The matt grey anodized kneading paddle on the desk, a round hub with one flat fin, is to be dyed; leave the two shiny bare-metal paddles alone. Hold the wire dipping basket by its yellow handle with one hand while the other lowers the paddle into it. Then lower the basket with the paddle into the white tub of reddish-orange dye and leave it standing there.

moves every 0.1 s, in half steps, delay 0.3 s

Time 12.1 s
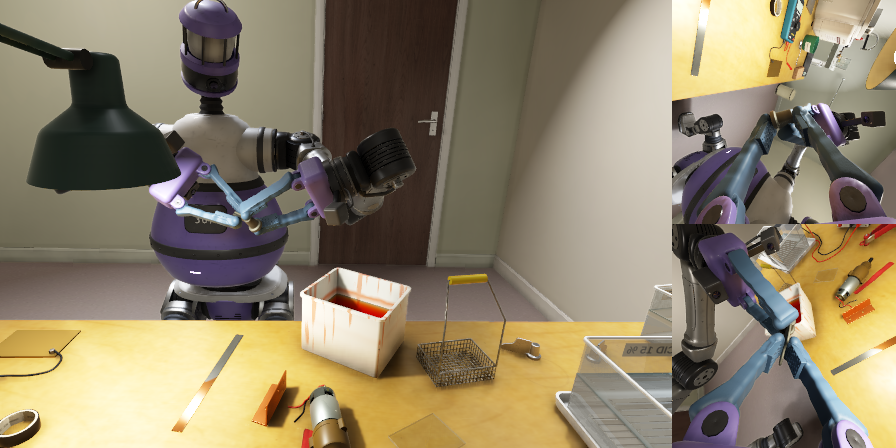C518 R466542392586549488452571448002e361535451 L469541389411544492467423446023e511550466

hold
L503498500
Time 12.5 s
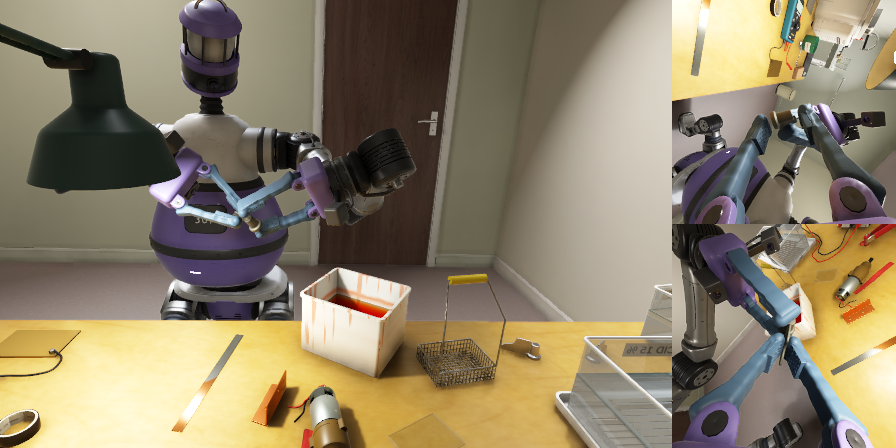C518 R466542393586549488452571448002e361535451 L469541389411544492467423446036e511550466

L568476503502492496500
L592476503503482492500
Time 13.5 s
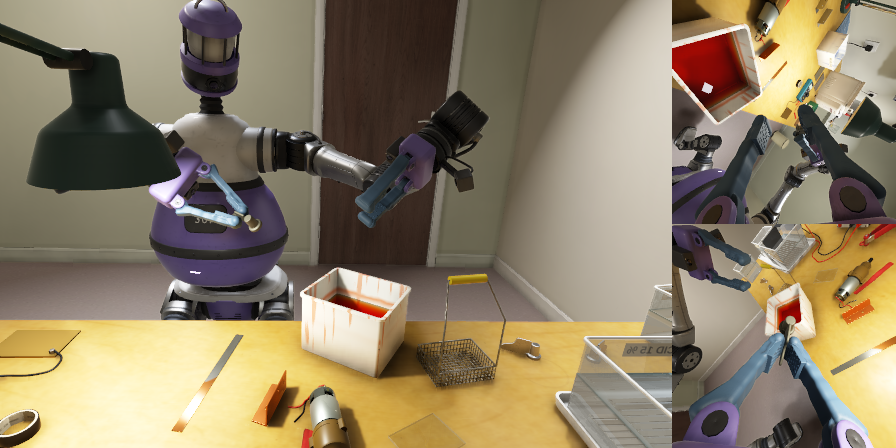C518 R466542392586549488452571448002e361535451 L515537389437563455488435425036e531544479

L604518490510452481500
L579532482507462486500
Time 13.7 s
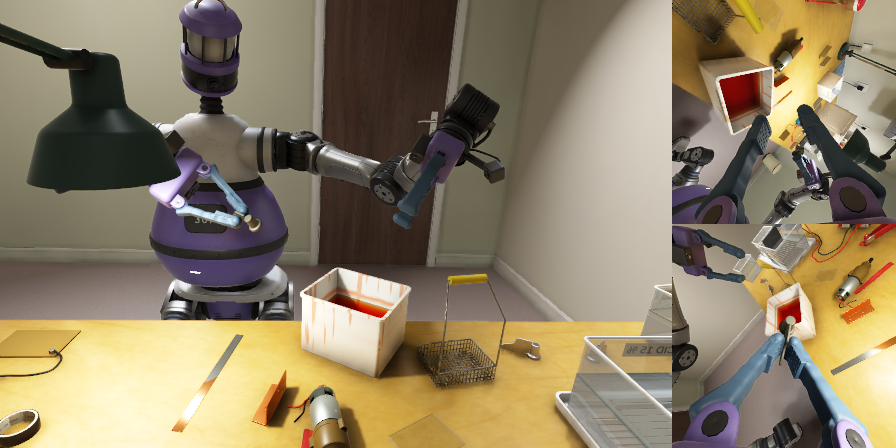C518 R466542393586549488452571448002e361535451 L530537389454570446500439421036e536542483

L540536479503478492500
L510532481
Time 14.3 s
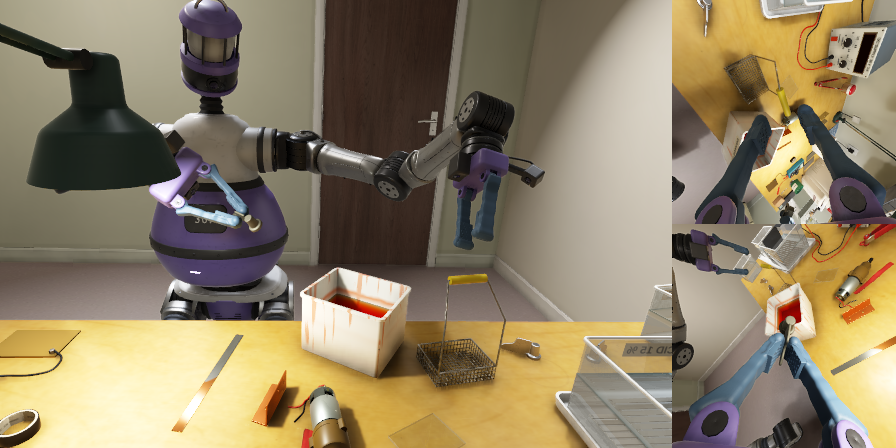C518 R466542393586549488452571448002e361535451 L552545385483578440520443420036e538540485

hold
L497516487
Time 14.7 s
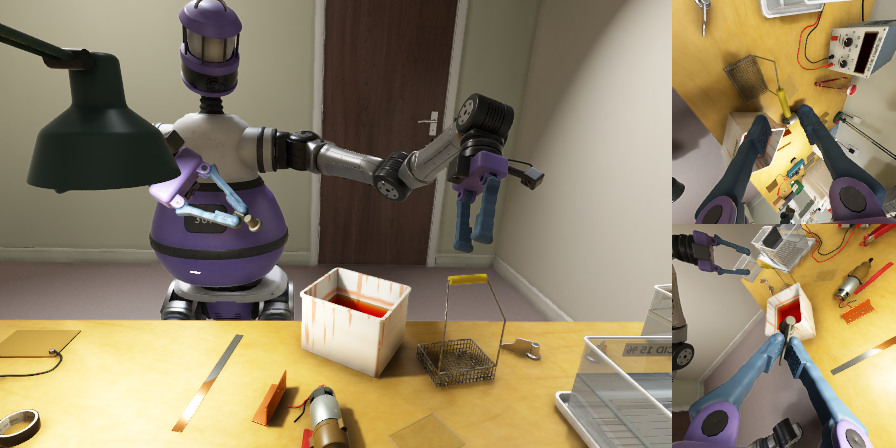C518 R466542392586549488452571448002e361535451 L551545384483578440519443420036e538540484

L491542468
L492534472
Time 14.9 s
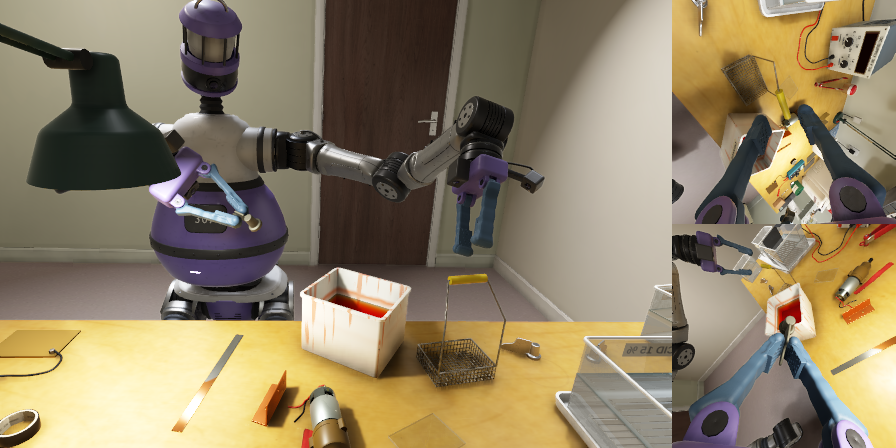C518 R466542393586549488452571448002e361535451 L551549382483578440519443420036e536541483

L494526481
L497512490
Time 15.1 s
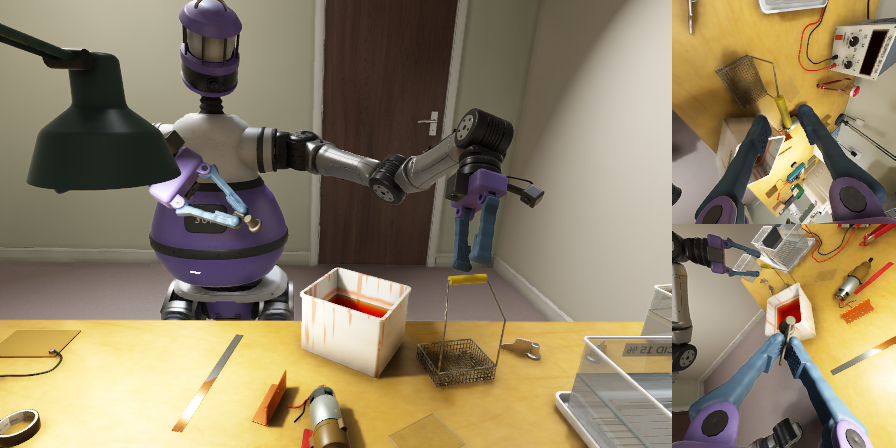C518 R466542393586549488452571448002e361535451 L550553378483578440519443420036e534542481

hold
hold
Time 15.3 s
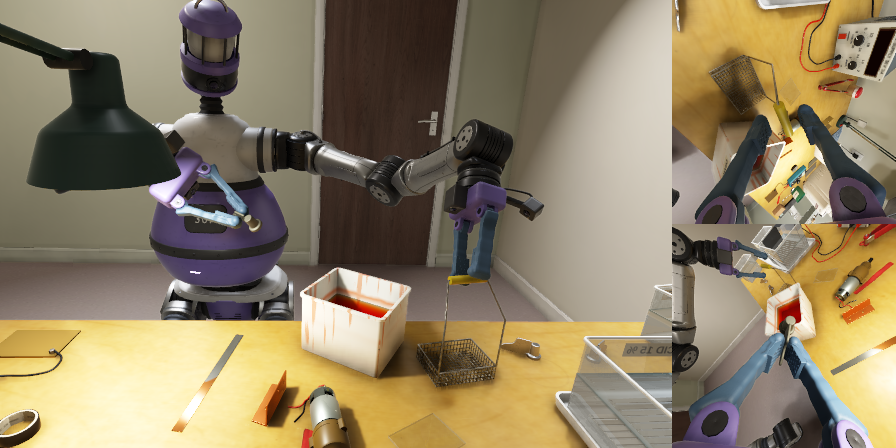C518 R466542392586549488452571448002e361535451 L549556376483578440519443420036e533542480

L501500502500500500464
hold
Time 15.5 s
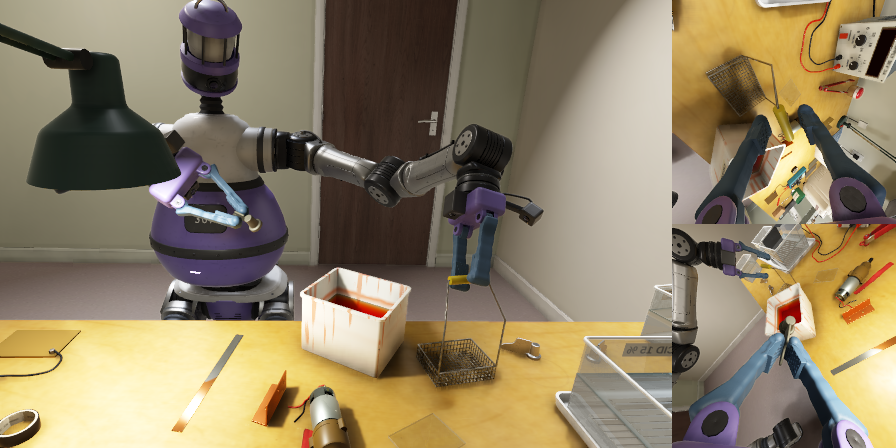C518 R466542393586549488452571448002e361535451 L549557375483578440519443420036e532542479

L500500500
hold
hold
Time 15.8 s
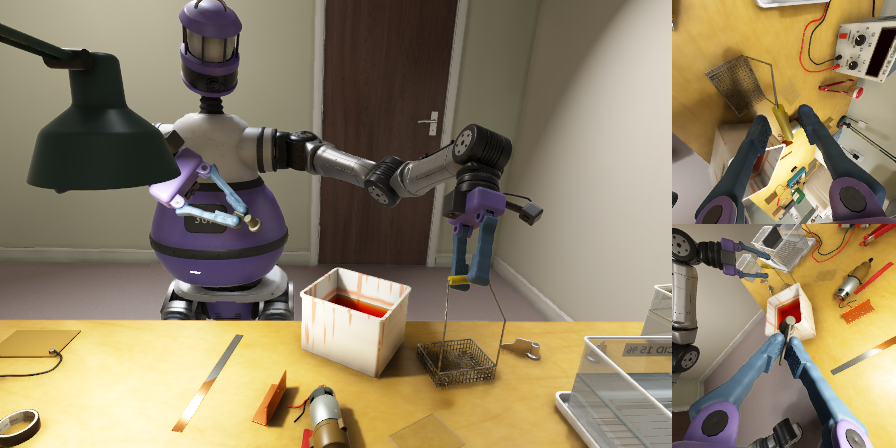C518 R466542393586549488452571448002e361535451 L549557375483578440519443420036e532542479

hold
R500498500 L500496500
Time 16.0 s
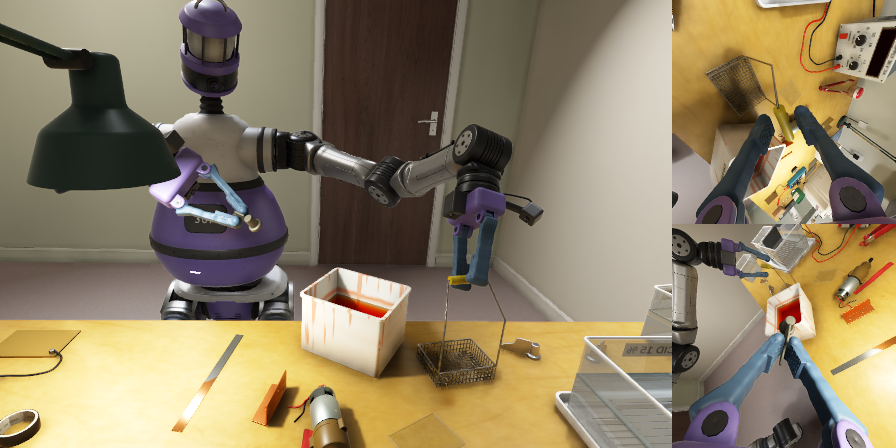C518 R466542392586549488452571448002e361535451 L549557376483578440519443420017e532542479

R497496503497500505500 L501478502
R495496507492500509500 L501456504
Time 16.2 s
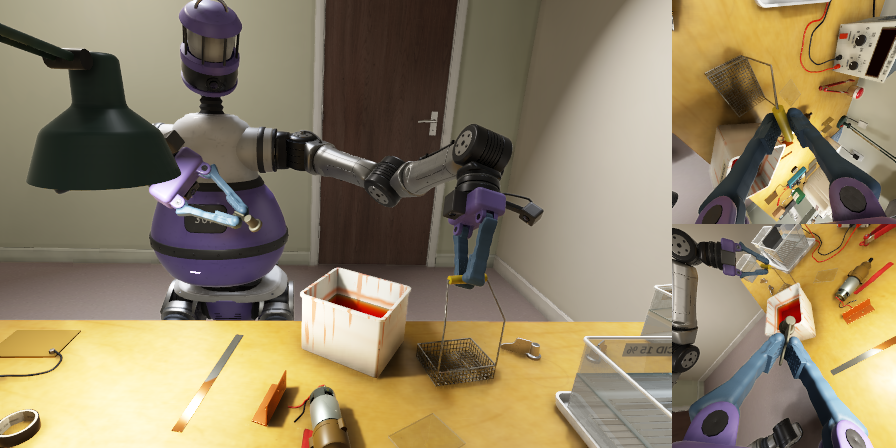C518 R466542393586549488452571448002e361535451 L549557375483578440519443420010e532542479

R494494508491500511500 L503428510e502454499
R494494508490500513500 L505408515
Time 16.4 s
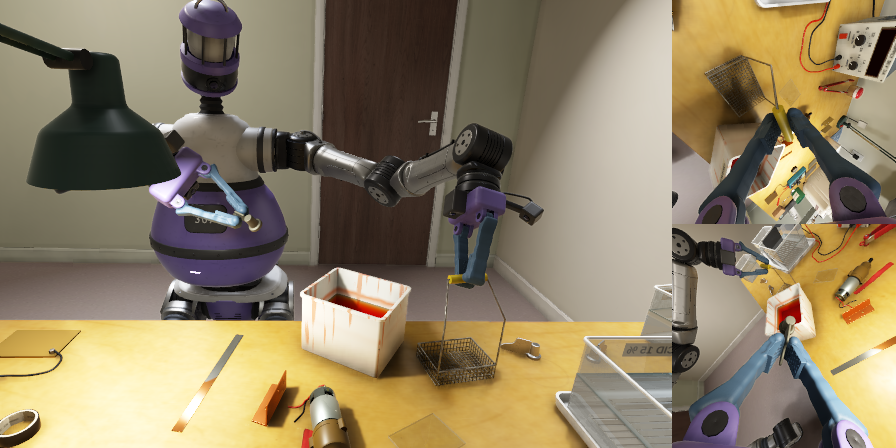C518 R466542393585551488451570447002e361534451 L549555376483578440519443420010e532541479

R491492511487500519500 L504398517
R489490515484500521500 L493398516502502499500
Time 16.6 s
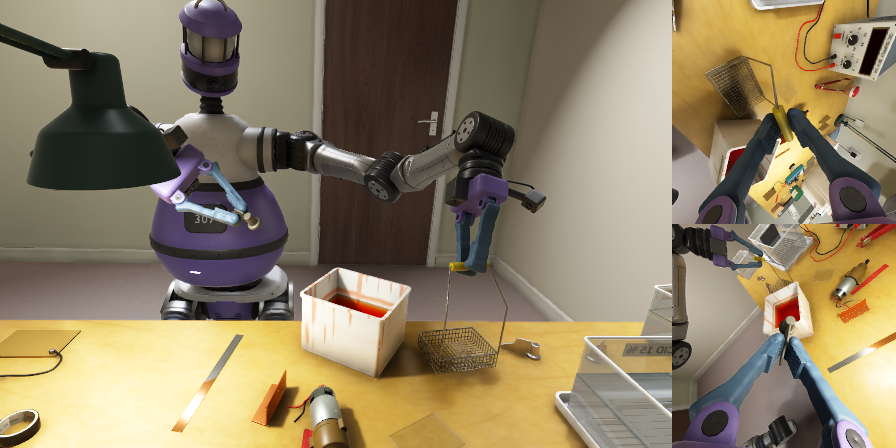C518 R465541394583554486448566445002e360533451 L549548376483578440519443420012e532536478

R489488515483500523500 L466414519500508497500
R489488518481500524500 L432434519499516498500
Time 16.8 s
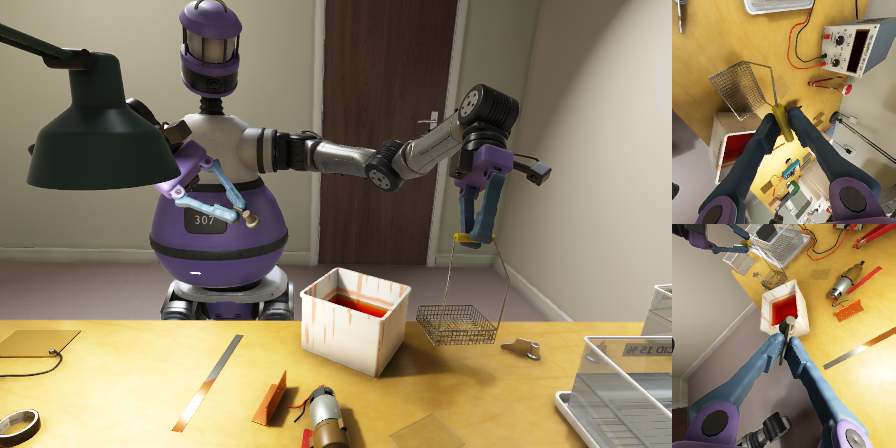C518 R464540395579558483444559442002e360530451 L550536378483578440519443420012e531529478

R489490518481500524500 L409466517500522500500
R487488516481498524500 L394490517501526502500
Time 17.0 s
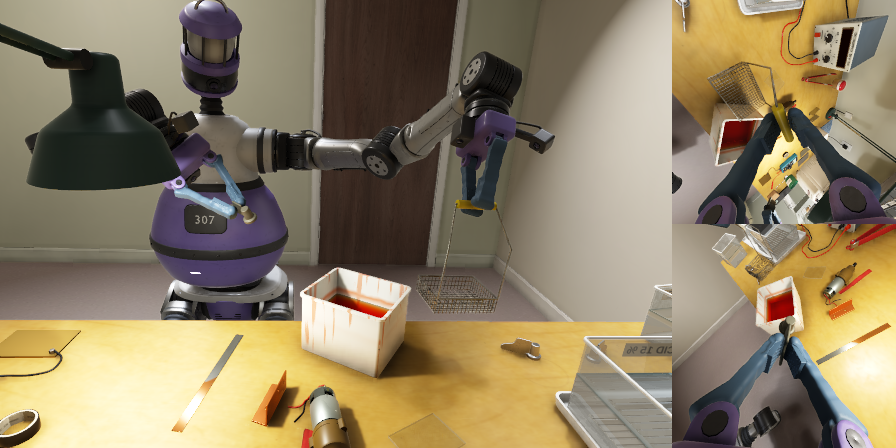C518 R463539396576562480441553439002e359528451 L548528380482578440518443420012e530525477

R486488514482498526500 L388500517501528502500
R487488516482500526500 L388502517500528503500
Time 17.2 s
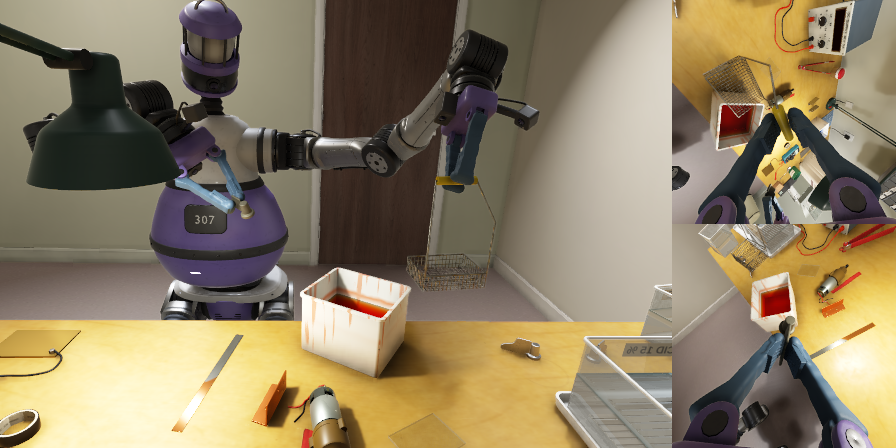C518 R462538398568568474435539435002e358522452 L537522382478578442510442419012e529525477

R489486518481500524500 L387500515500528503500e488522489
R490488516481500524500 L387502515501528502500e484510485
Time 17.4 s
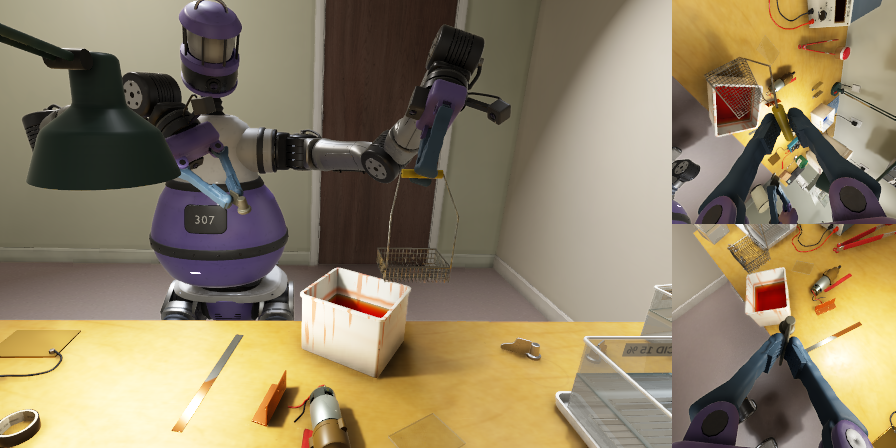C518 R461537399563572471433531432002e358520452 L527522384474578444504443418012e529527476

R489490515481500524500 L387500515500528500500
R490490513483500523500 L387500515500528500500
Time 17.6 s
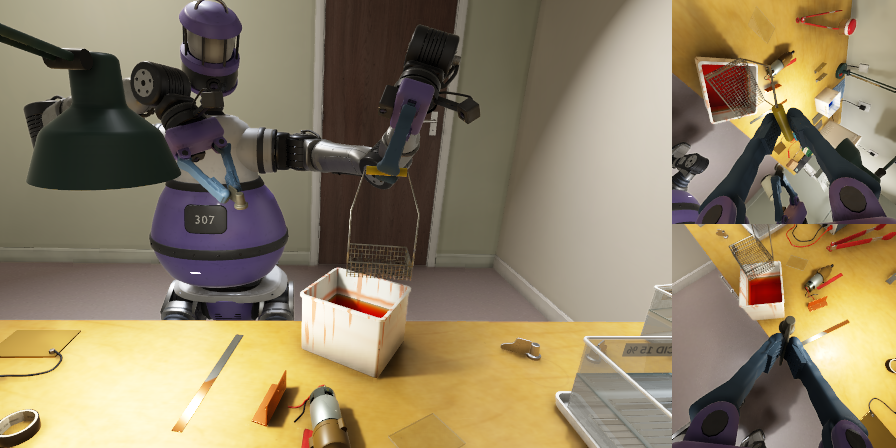C518 R459535402555576464430517430002e358514453 L512521386466578447494442419011e528531475

R493492511486498520500 L388500517501528502500
R494496508487498519500 L390500515501528502500
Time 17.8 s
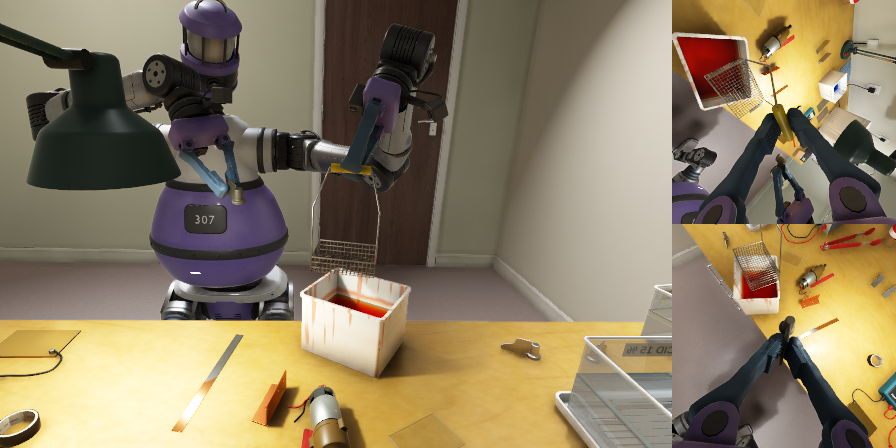C518 R458534403547577458429505429002e359510455 L499522387461578451485442420011e526533473

R497502503490500513500 L400500515500524500500
R500506497495500507500 L411500513500522500500
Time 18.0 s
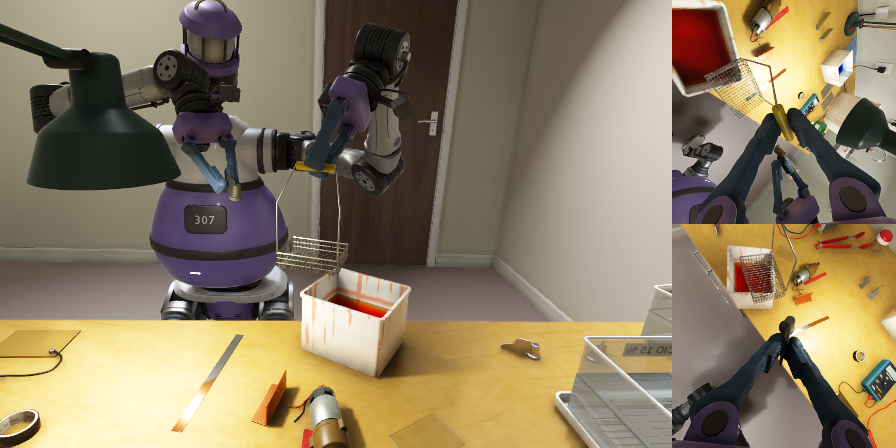C518 R457533404543578455429497429002e359509455 L490521389457578455479443421011e524533472

R505512493497500503500 L434498509500516503500
R505514493497500503500 L458500507501510502500
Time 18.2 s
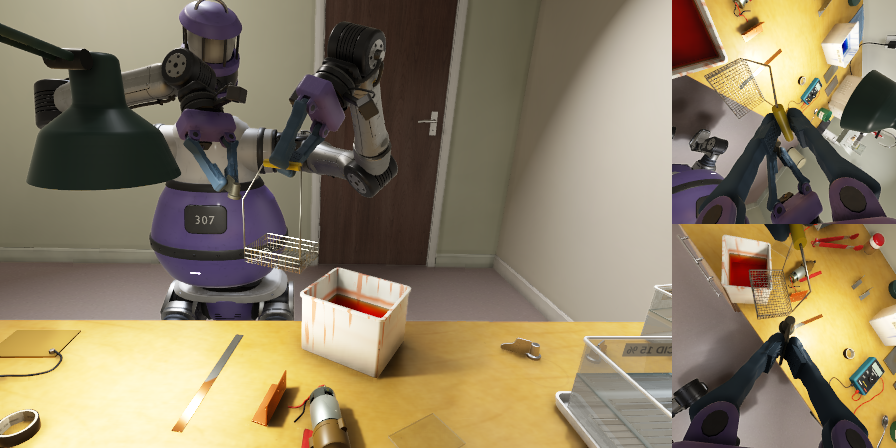C518 R456533405537579451430489429002e361506457 L475522391452578461469443424011e518534467

R505508496 L481500503
L493498501500502500500
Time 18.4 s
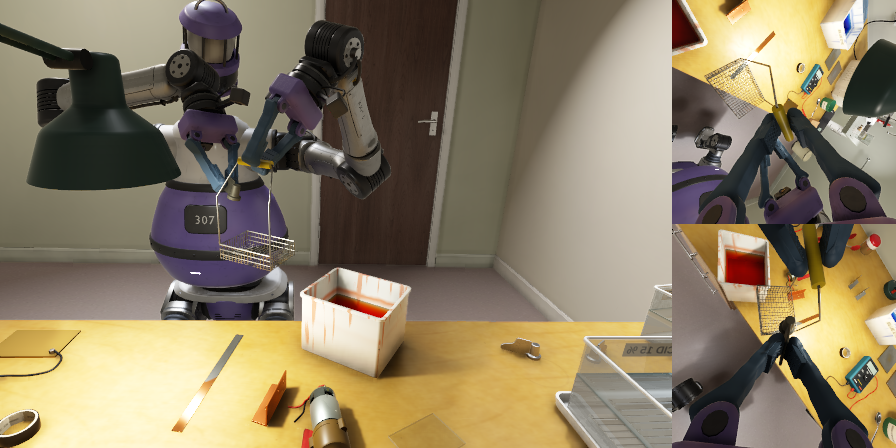C518 R457534404536579450430487429002e362506457 L467521392449578464465443426011e514535466

L500500500
L503500500
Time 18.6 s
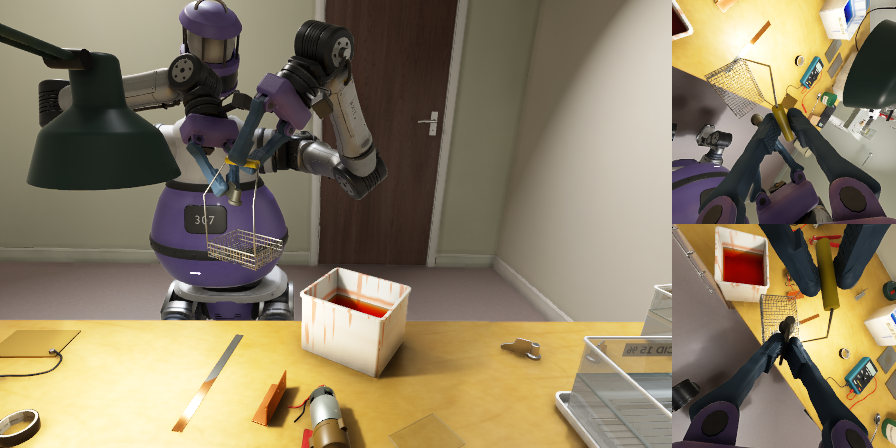C518 R457535404535579449431486429002e363507457 L465521392448578465463443427011e513534465

hold
hold
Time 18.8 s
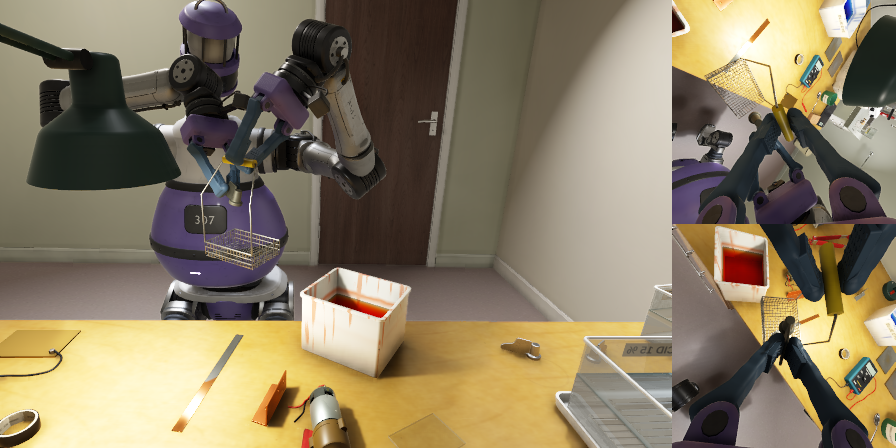C518 R457535404536578449431486429002e363507457 L465521392448578465463443427011e513534465

R503518492504504499500
R509534482507506499500 L500500500
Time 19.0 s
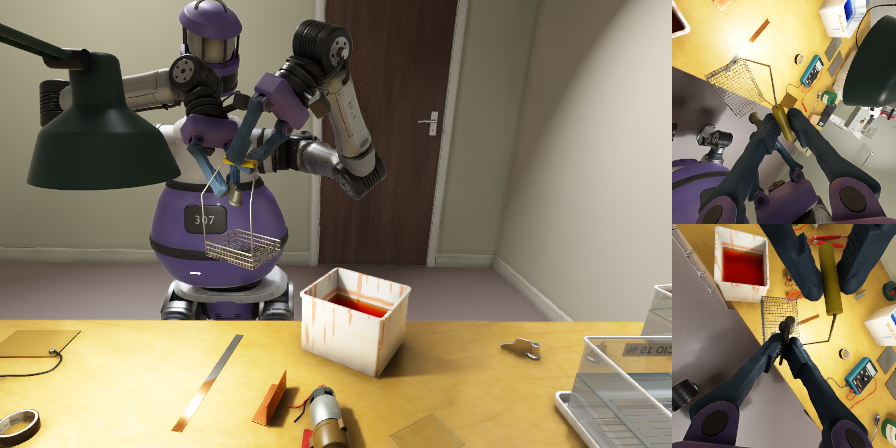C518 R457535404536578449431486429002e363507457 L465521392448578465463443427011e513534465

R515544477506506498500
R515544477
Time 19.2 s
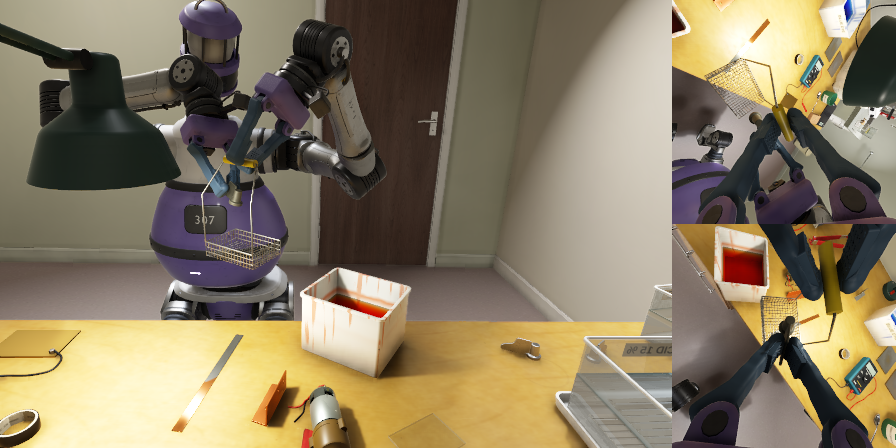C518 R457537403535579450430487430002e364507457 L465521392448578465463443427011e513534465

R513538478502502499500
R511530482
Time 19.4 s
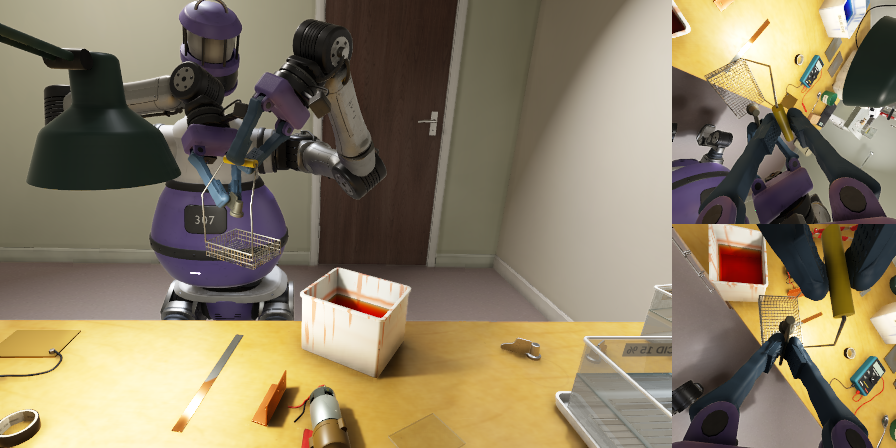C518 R459540401535580451429489431002e365509456 L465521392448578465463443427011e513534465

R508526485
R507526486
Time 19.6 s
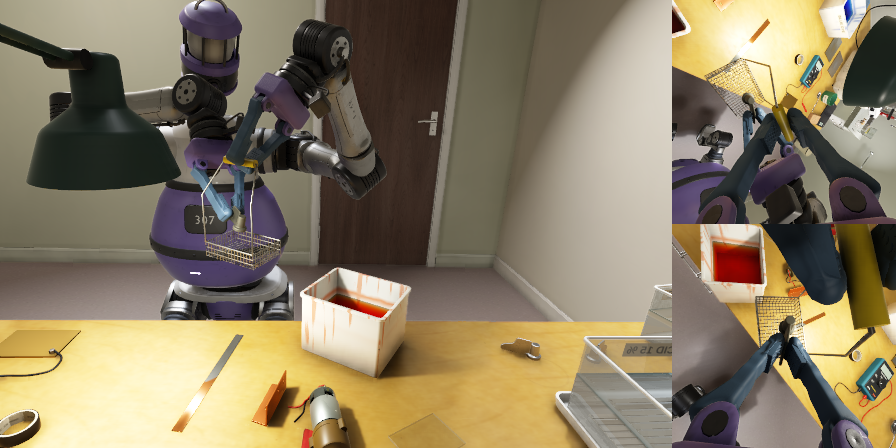C518 R460546398535580452428490432002e368513456 L465521392448578465463443427011e513534465

R507526486
R505522488500500500510
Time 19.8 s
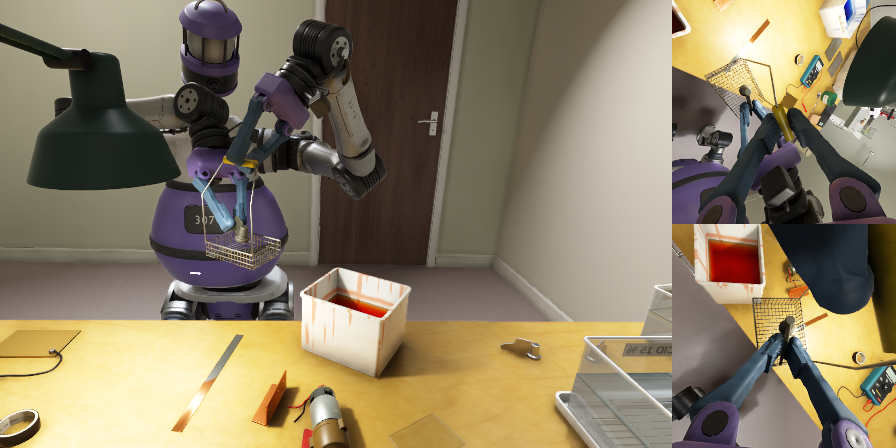C518 R461549396534580452427490432002e370515456 L465521392448578465463443427011e513534465

R505512493500500500507
hold
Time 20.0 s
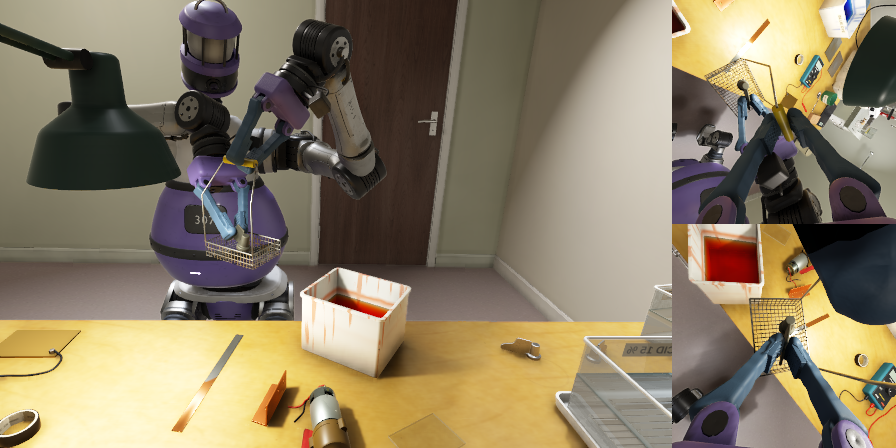C518 R462552395534580452427490432002e371517456 L465521392448578465463443427011e513534465

hold
R498496501
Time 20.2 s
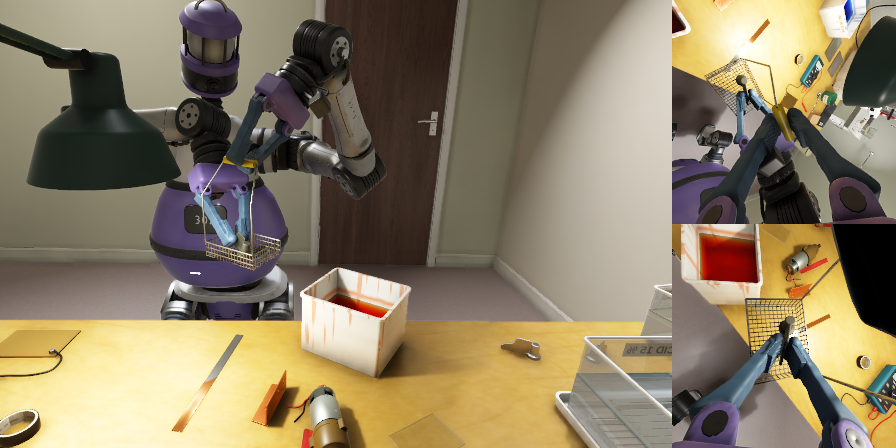C518 R463553394534581452427490432004e372517456 L465521392448578465463443427011e513534465

R495484507
R492472515
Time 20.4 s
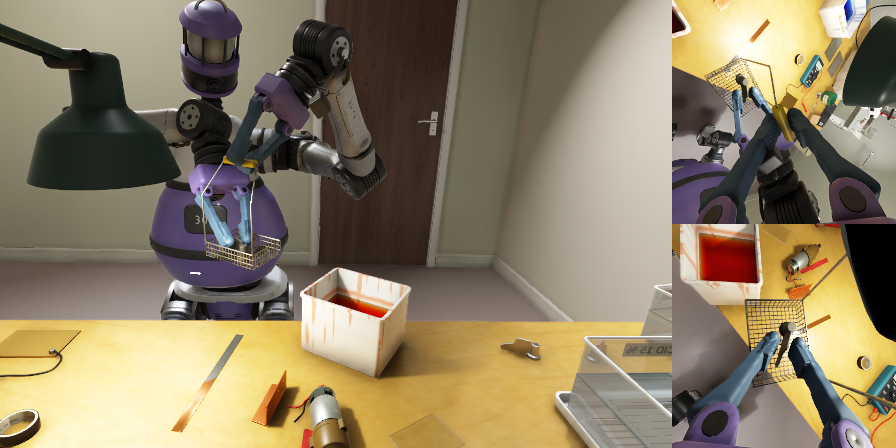C518 R463553394534580452427490432013e372518456 L465521392448578465463443427011e513534465

R488464520
R487458524
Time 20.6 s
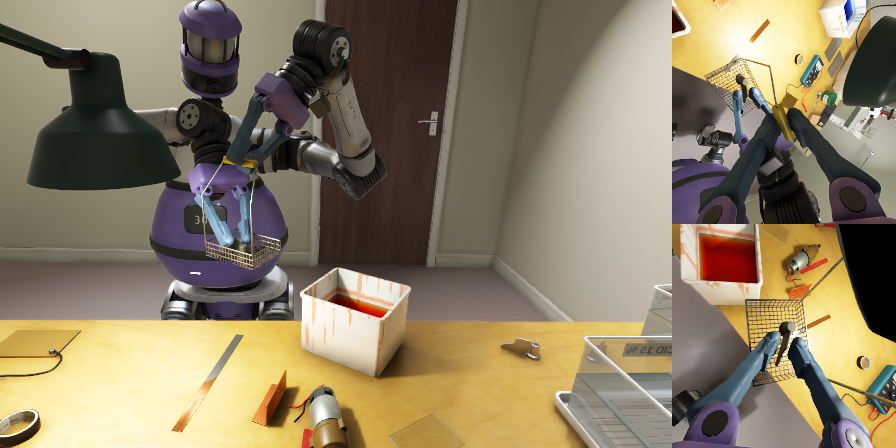C518 R462552395534580452427490432013e372517456 L465521392448578465463443427011e513535465

R481446530
R476434536500500500527
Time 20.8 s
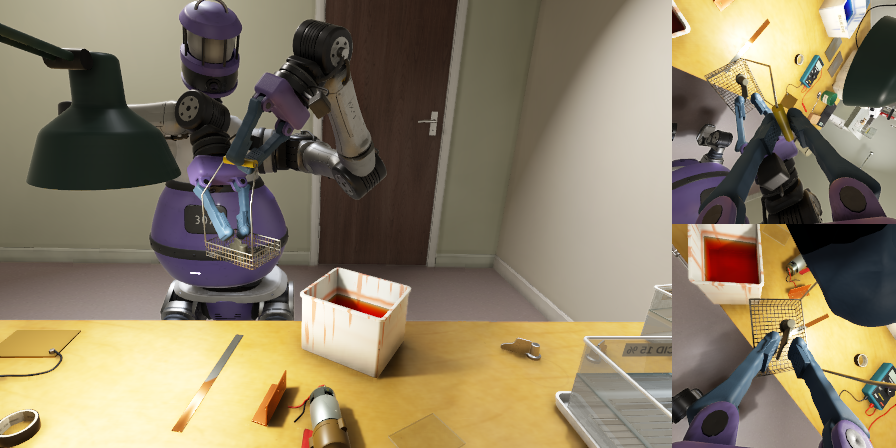C518 R461548397535580451427490432013e370514456 L465521392448578465463443427011e513535465

R473430539
R474436538 L503500500
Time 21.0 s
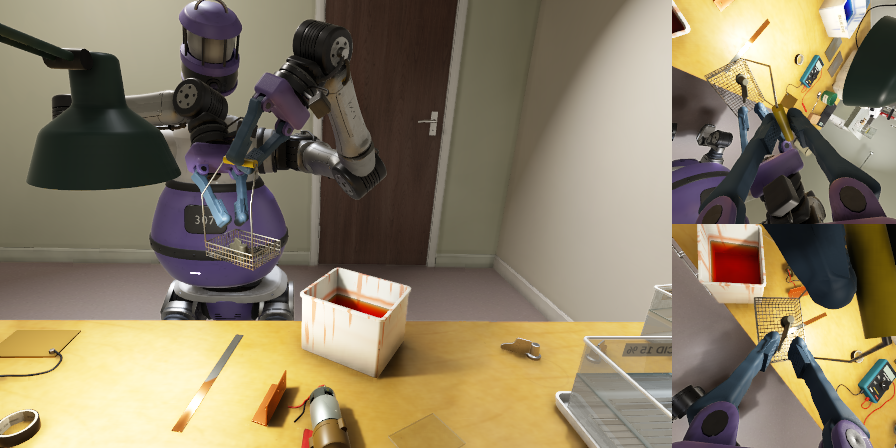C518 R459542400534580451427490432013e367511456 L465521392448578465463443427011e513535465

R479452528 L517502499
R486468520 L536502496
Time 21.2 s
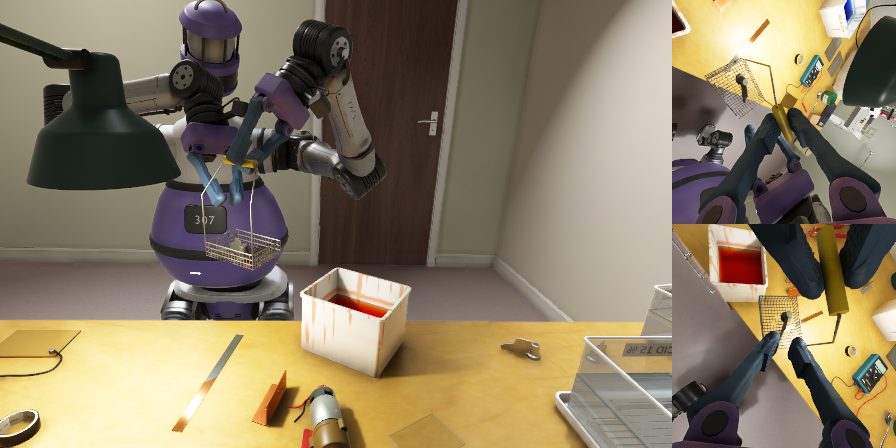C518 R456534404535580451427490432021e363506457 L465521392448578465463443427011e513535465

R494484508 L560506493497500500500
L577508492497502500500
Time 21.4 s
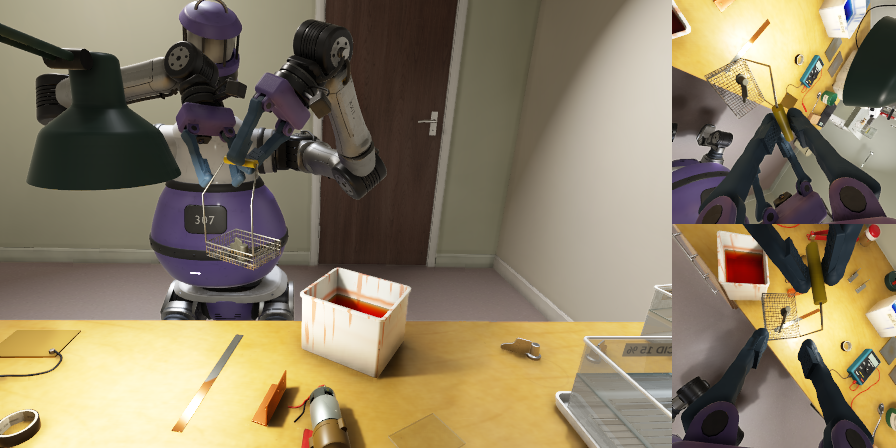C518 R454529408535580451427490432040e360503458 L466522392448578465463443427011e514535465

L589508490
R500502500 L592508490497502500500e531490521
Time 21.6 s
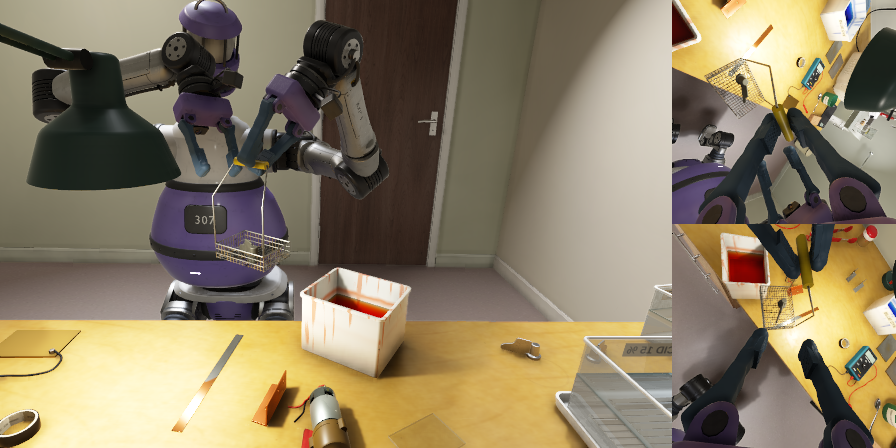C518 R453526409535580451427490432040e359502458 L473522392448578465463442427011e516535467

L593508492e528486518
L593508492e520484514
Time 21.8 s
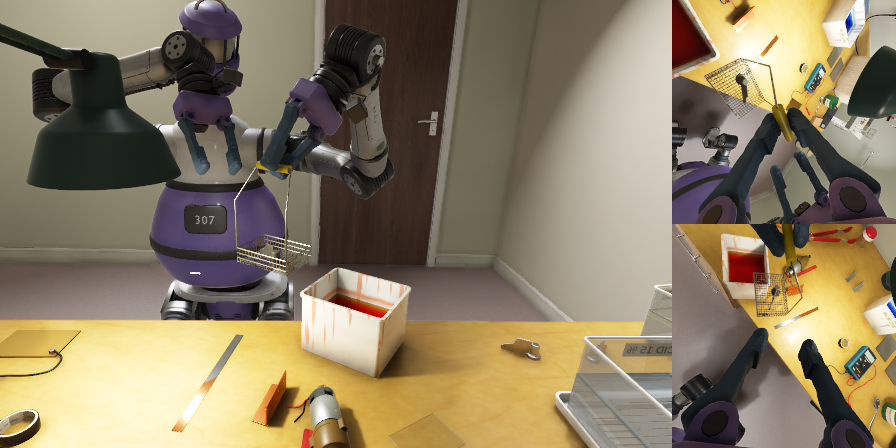C518 R453527409535580451427490432040e359502458 L483523390448578465462442428011e519534468

R500500500 L582508491499500498500e515480511
L569506491497502500500
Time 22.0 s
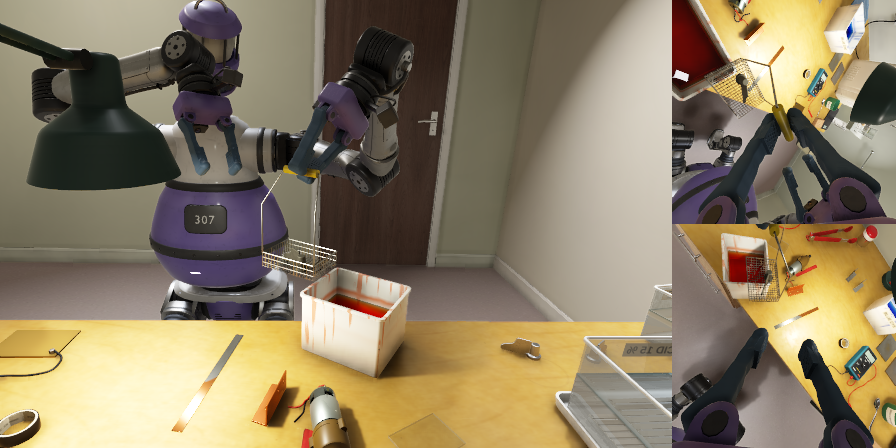C518 R453527409535580451427490432040e359501458 L493524390447577464462441429011e522533470

L551504496
L534502497
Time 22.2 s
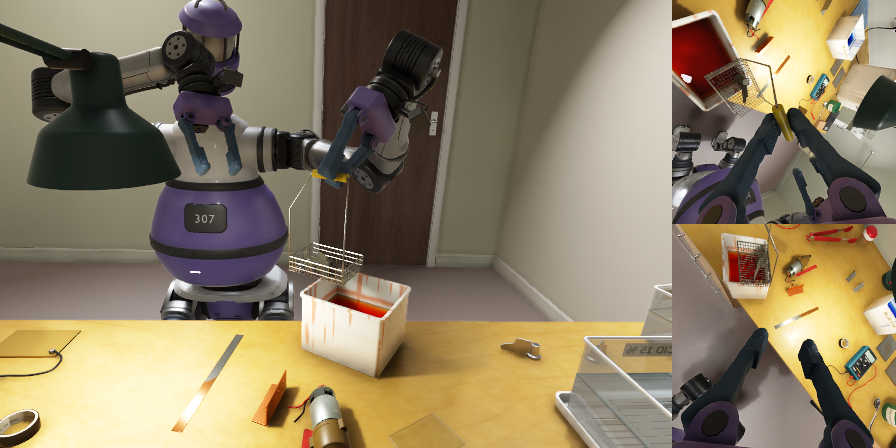C518 R453527409534580451427490432040e359501458 L502525389447577464461441429011e524531472

L516500497
hold
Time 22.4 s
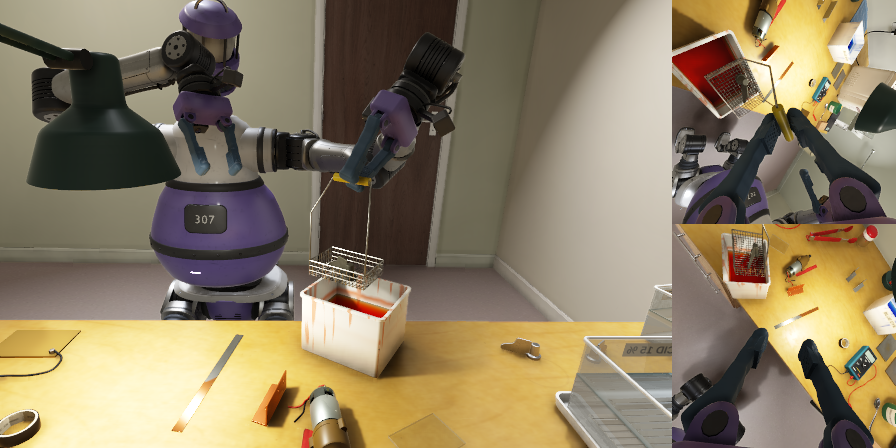C518 R453527409535580451427490432040e359501458 L508526388447577464461440430011e524529472

hold
hold
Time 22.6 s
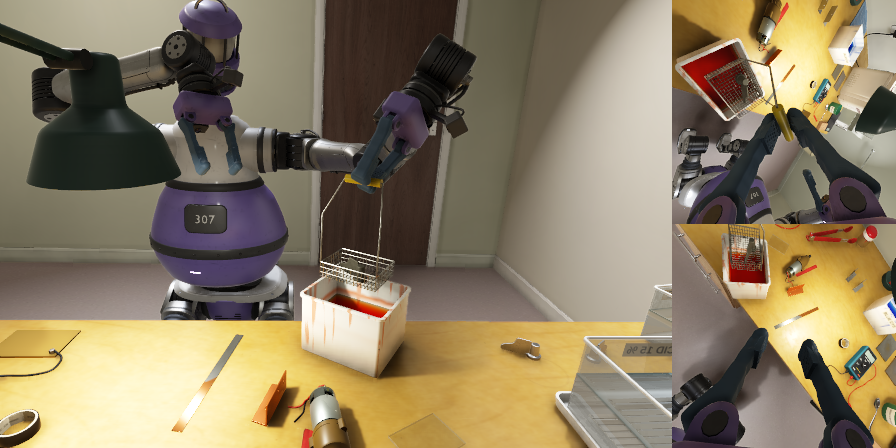C518 R453526409535580451427490432040e359501458 L511526388447577464461440430011e524528472

L500518500
L498536501499500498500
